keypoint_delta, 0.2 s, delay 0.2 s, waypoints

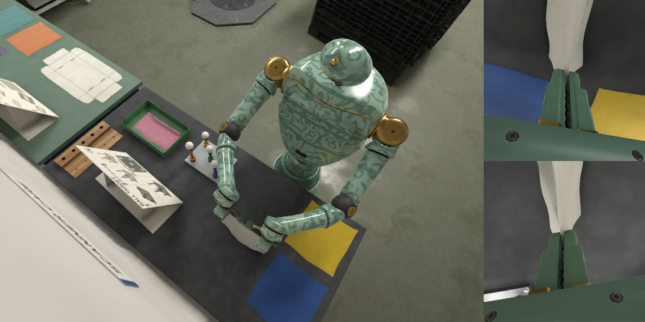R -20 1107 346, 0 100 0, -59 0 -81, 2. L 143 1108 222, -1 100 -1, 59 1 81, 2. Base. Camera 1227, 3 88 47, 100 -4 0

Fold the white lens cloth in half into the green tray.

R505449506498500499503500506 L505448508498500496503500503 B500500500
